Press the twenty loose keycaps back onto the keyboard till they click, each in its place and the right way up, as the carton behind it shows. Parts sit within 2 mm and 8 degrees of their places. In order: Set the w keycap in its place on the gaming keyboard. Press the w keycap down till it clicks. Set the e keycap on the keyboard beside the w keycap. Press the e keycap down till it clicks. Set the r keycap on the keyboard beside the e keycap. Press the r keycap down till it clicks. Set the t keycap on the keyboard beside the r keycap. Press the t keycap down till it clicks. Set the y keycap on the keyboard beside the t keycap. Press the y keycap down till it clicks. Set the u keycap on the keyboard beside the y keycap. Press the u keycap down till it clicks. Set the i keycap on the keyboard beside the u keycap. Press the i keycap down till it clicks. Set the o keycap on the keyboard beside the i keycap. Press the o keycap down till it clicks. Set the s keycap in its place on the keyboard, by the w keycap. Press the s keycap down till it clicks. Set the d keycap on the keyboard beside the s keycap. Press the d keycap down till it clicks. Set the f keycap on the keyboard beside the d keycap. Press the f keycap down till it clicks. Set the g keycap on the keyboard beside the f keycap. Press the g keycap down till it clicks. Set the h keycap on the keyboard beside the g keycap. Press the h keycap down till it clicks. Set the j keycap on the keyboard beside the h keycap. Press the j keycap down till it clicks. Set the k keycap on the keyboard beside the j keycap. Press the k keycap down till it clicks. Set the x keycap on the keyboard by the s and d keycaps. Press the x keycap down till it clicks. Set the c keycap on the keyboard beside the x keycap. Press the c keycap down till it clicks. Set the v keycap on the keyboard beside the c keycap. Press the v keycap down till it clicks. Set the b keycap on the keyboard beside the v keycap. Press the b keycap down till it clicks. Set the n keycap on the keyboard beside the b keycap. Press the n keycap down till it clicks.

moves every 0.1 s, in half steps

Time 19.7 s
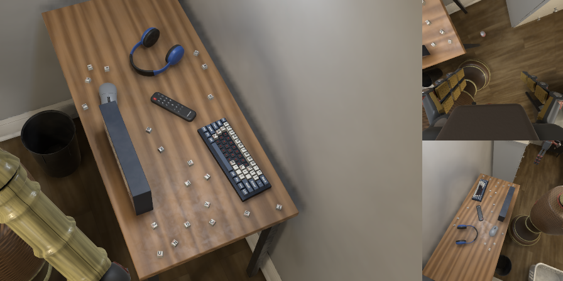C559 R464789308500600500514500401132e403644346

R498496502
B502504500
B509515500
B517529500
B524540500
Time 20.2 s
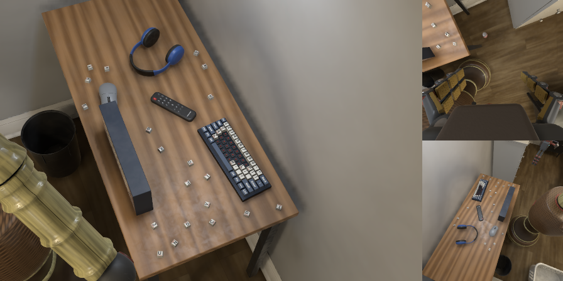C559 R467789316500600501514501401132e405644353

B527546500
B528548500
B526543500
B520533500
B512520500
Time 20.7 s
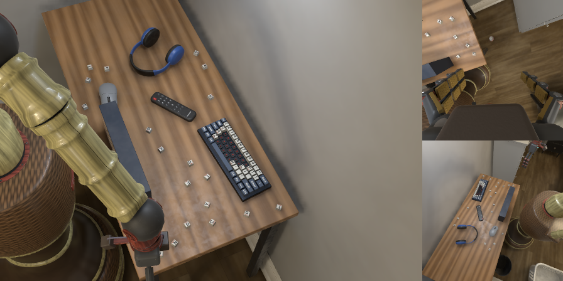C559 R478789340500600499514500401132e415644376

hold
hold
hold
hold
hold
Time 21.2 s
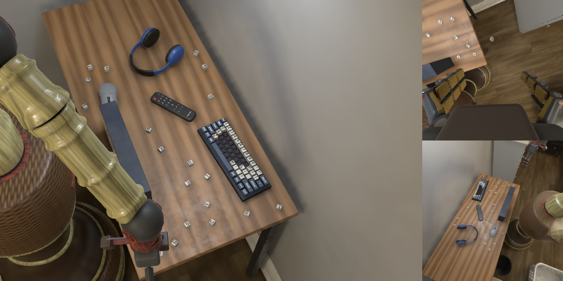C559 R478789339500600500514500401132e416644378

hold
hold
hold
R495496505500500500460
R494496513500502500460
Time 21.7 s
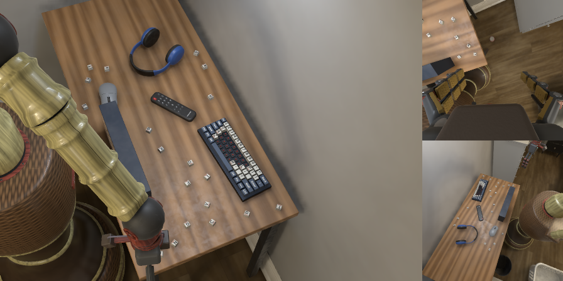C559 R477789340500600500514500401132e416644379

R490496535500508500460
R483496556500512500500
R474496579500516500460
R470496595500518500460
R467498605500520500460
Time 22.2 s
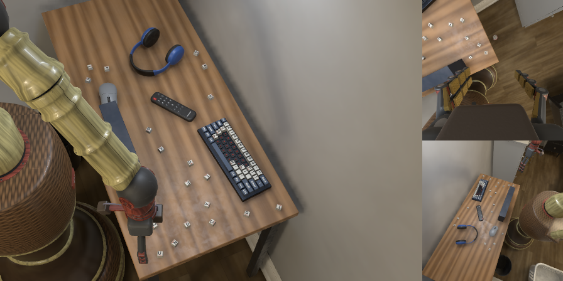C559 R472789359500600499500499400104e412640387

R467498607500522500460
R467498607502522500460
R469496605502522500460
R469496605502522500460
R469496607502522500460
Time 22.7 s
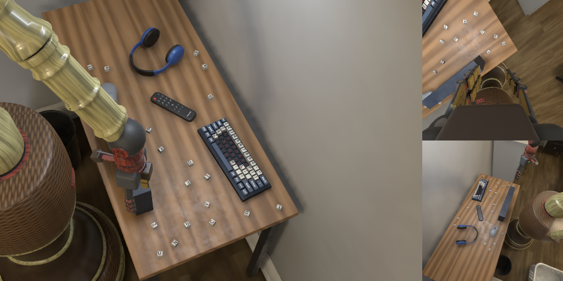C559 R464789387500600499480499402058e404636400

R467496607502522498461
R467498607502522498500
R467498607504524500500
R469498605504524500500
R469496605504522500500
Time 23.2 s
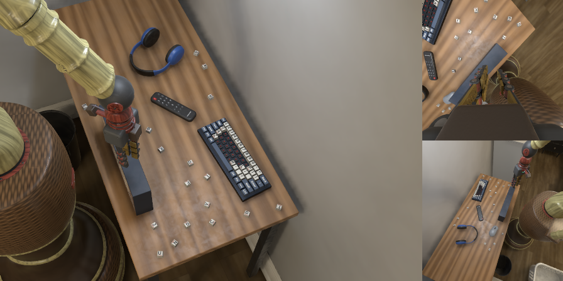C559 R456789415501600498460499408024e397634409

R469498605504522500500
R469498605504522500500
R469498605502522500500
R467496605502522500500
R467496605504522500500
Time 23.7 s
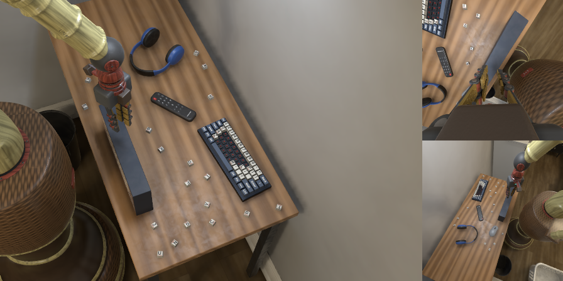C559 R447789442501600498442499418024e393634418

R469496605504522500500
R471498605504524500500
R471498607504524500500
R469498607504522500500
R467500605504522500500
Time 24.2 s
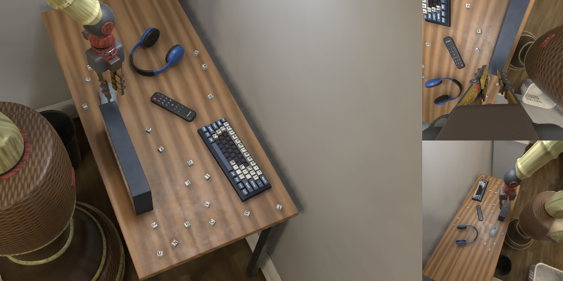C559 R439789470501600498427499432024e393635428

R469508605504522500500
R469526605504522502500
R469546605504522502500
R469564605502524500500
R469576605502524500500
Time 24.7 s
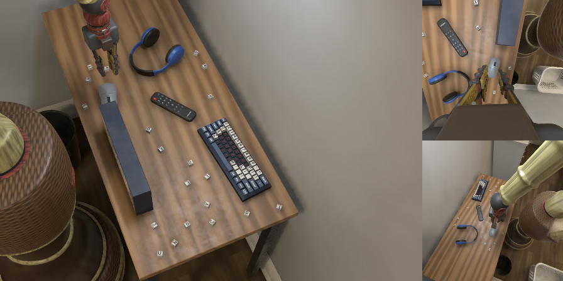C559 R431800498500600498414499449024e398643448

R467582605504522500500
R467584605504522500500
R469582605504522500500
R469584603504522500500
R470582595504520499500
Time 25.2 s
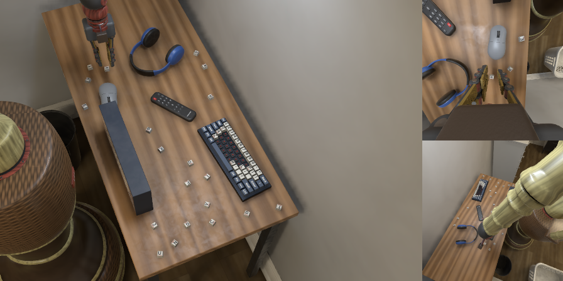C559 R423823526500600498406499467024e401662474

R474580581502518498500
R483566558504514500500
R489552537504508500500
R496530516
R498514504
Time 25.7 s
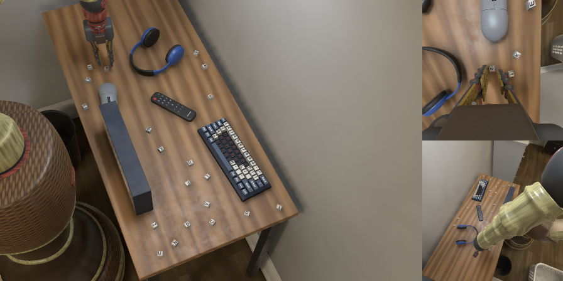C559 R420837537500600499403500475024e401677488

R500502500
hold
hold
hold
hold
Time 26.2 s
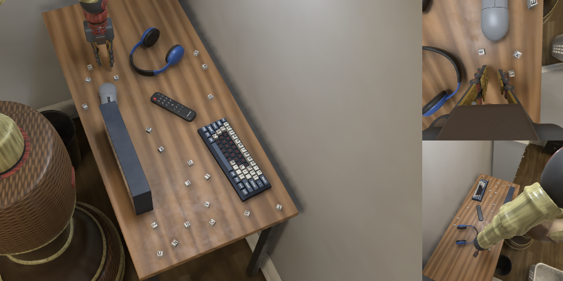C559 R420838537500600500403500475024e401678488

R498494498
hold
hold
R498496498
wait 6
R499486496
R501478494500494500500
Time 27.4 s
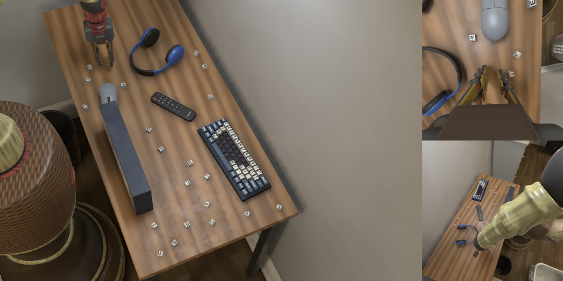C559 R420837537500600500403500475024e401677488

R507478489500476500500
R515486480500456500500
R524492469500432500500
R531496461500416500500
R533498460500408500500
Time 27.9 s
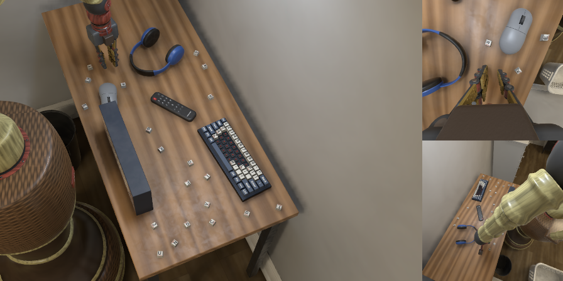C559 R425834532500600500425500434024e404674484

R535498460500404500500
R535496460500404500500
R533496460500406500500
R529498463500414500500
R524502469500428500500
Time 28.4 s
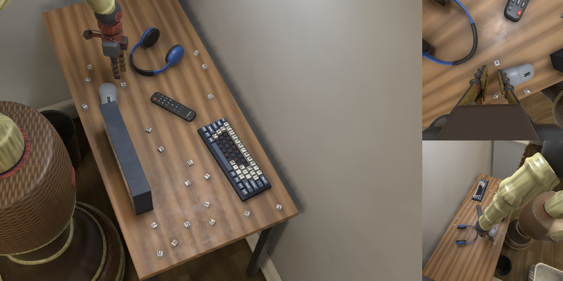C559 R434834522500600500500500400024e410672479

R517516478500452498500
R508530487498474498500
R501530494498490500500
R500520500
hold
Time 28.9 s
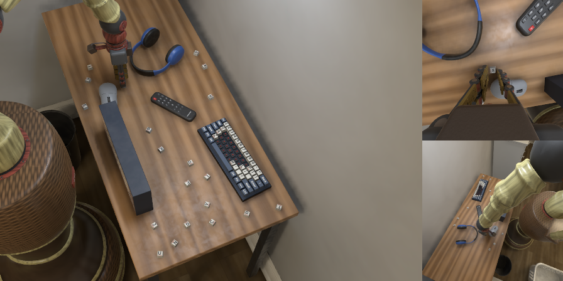C559 R437841519500600499523500403024e414677480

hold
R498494498
hold
hold
hold
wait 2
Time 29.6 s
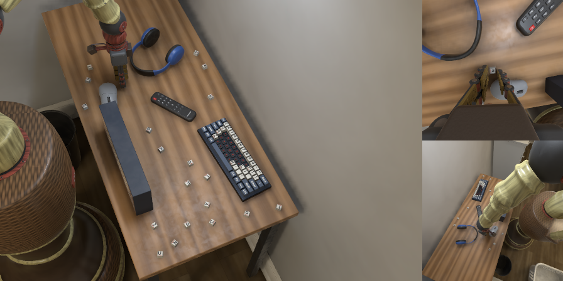C559 R437841519500600500523500403024e414677480

hold
R500504498
R500512498502498498500
R498514498
R498508498502500500491
R498502498500500500500
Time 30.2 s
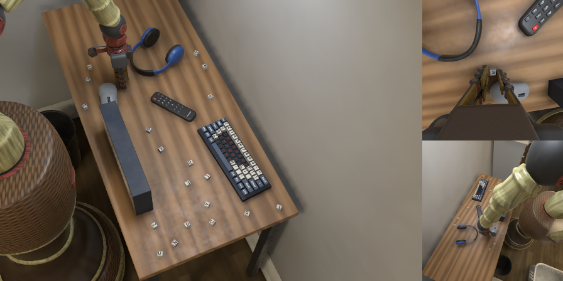C559 R437844519500600501524500403024e414679481

hold
hold
hold
hold
hold
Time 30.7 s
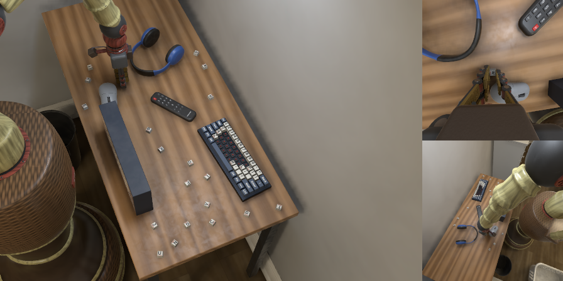C559 R437844519500600500524500403015e414679481

R500490496
R507478493500496500500
R524458485500484500500
R548446472500472500500
R576452457502456500500
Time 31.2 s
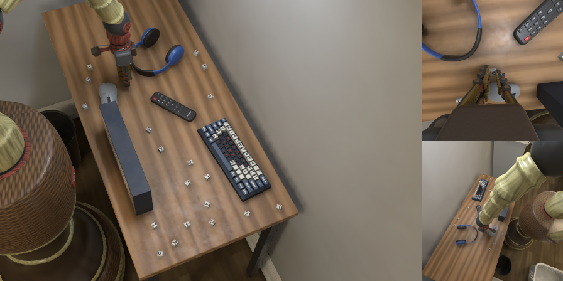C559 R442837516500600500534500406015e416674476

R594470443500444500500
R604486438500438500500
R608494439498436500500
R609498437498436500500
R609496437500436498500
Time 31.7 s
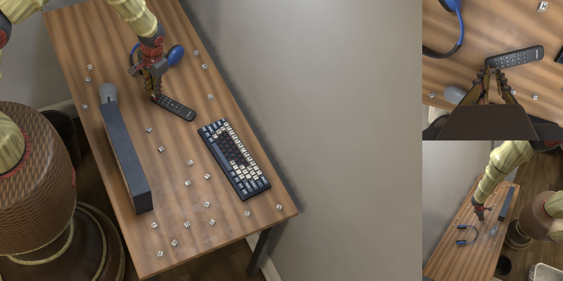C559 R469833501499600501578501438015e431674464

R609496437500434498500
R607496435500434498500
R609498437500434498500
R609498437498436498500
R609498437499436496500
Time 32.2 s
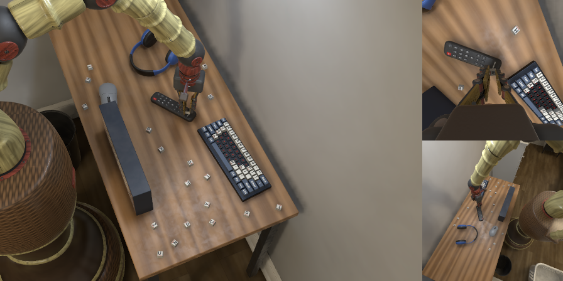C559 R498833484498600501600502492015e447679452

R609496437500436496500
R604496438500436498500
R598496444500442498500
R576498457500454498500
R550500470499470496500
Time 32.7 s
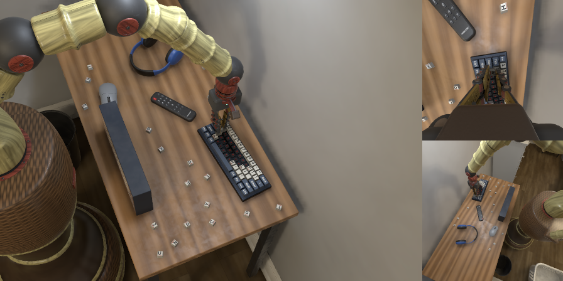C559 R525833470499600501590501543015e459687442

R522502485499484496500
R507504495
hold
hold
hold
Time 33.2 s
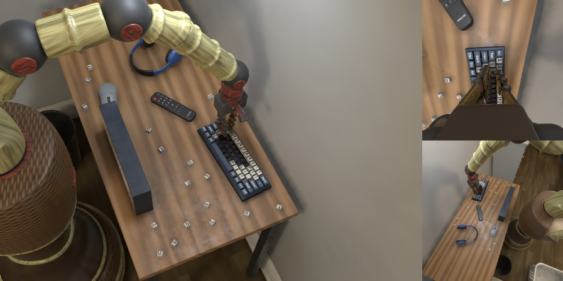C559 R528835468500600500587500549015e460689441

hold
hold
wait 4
R498502498500498500500
R496506500
R496510500
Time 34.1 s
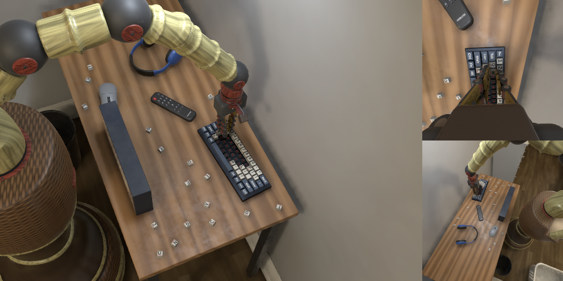C559 R528836468500600500587500550015e460690442

R498508498
R498506498
R498502498500500500505
hold
hold
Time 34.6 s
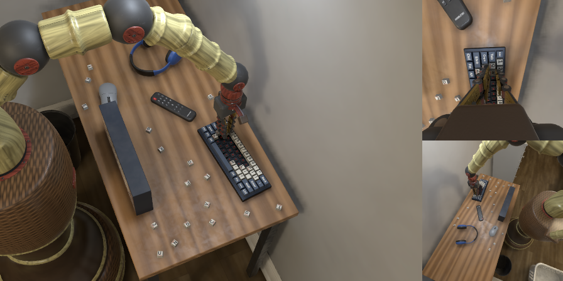C559 R528838468500600500587500550015e461691442

hold
hold
hold
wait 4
R498494498
R498490498502500500480
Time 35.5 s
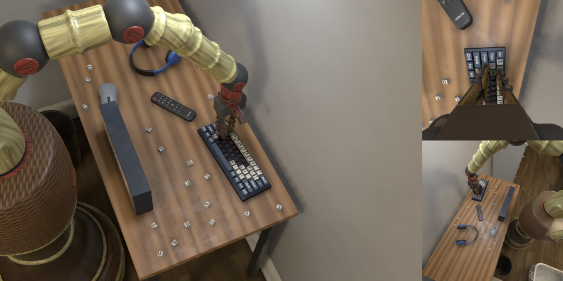C559 R528838468500600500587500550020e461691442

hold
hold
hold
hold
hold
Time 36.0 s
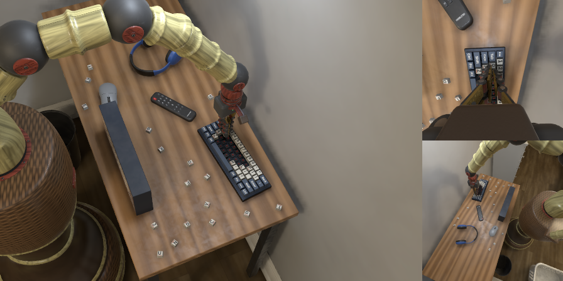C559 R528837468500600501587500550000e461691442

R498498498
R498504498
R496510498
R494516497
R492518497
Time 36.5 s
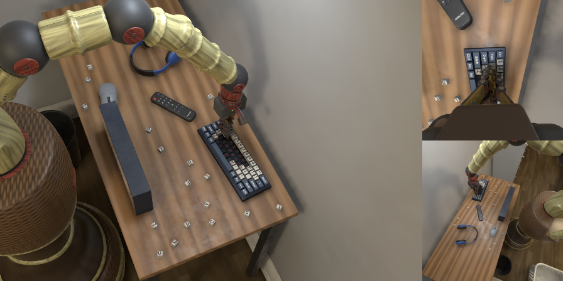C559 R528838468500600501587499550000e461692442

R491526495
R489534495
hold
hold
R492518497
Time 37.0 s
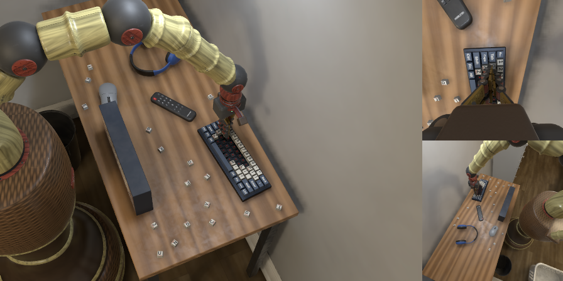C559 R528838468501600501587499550000e462693442

R496506498
R498496498
R498488500
R498478502
R491470505500502498524
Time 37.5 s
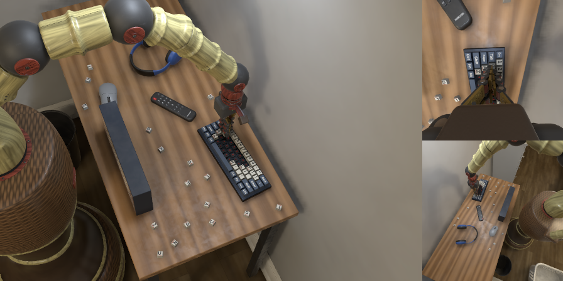C559 R528837469500600501587500550000e461691442

R470474514500512500500
R442482525500522500500
R411490531500532500500
R387494534500540500500
R373496531500546500500
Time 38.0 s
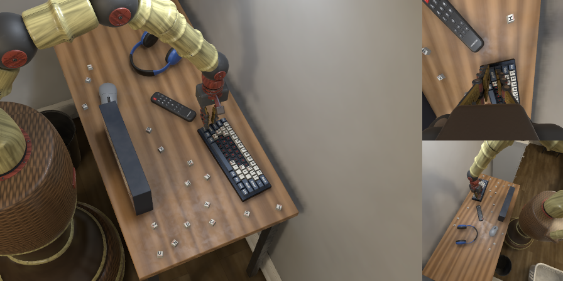C559 R511834476501600501596499530020e452682447

R370496526500546500500
R370498524500546502500
R370498524500546502500
R370498522502546502500
R368496522502546502500
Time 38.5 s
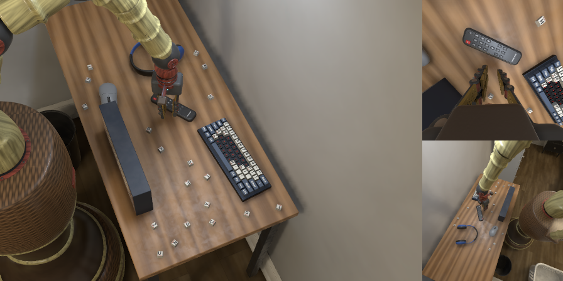C559 R477834483502600500599499488024e436672454

R369496520500546502500
R369496520500546502500
R368498522502546502500
R369498520502546502500
R369498520502548502500
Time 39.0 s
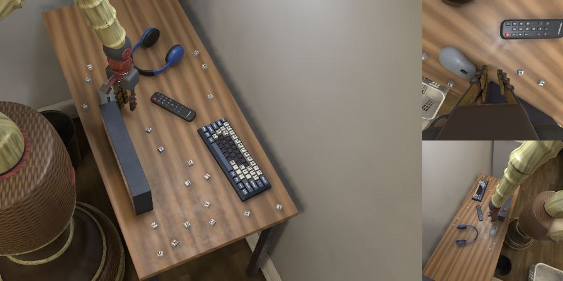C559 R442834488502600500585499448024e418666462

R369496520502546502500
R371500518500544502500
R379504517500542502500
R404518514501534504500
R433532508501524504500
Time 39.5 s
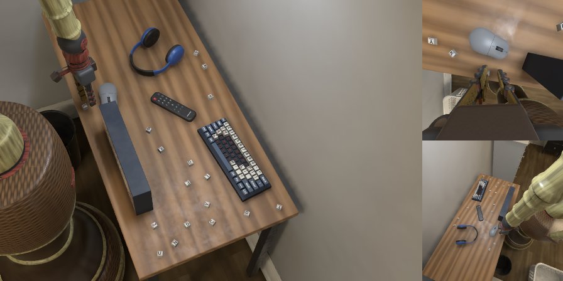C559 R410835493501600500560499420024e399665470

R465532504502514502500
R488522503
R498508500
hold
hold
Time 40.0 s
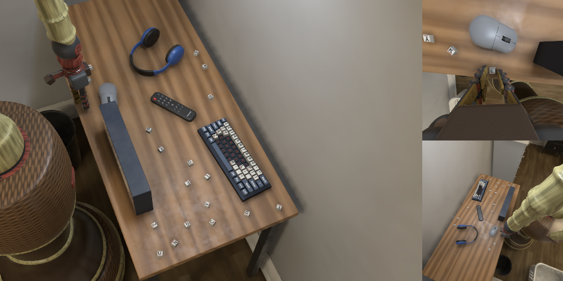C559 R406841494500600501555500416024e398669474

hold
R498498500
hold
hold
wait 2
R498504498
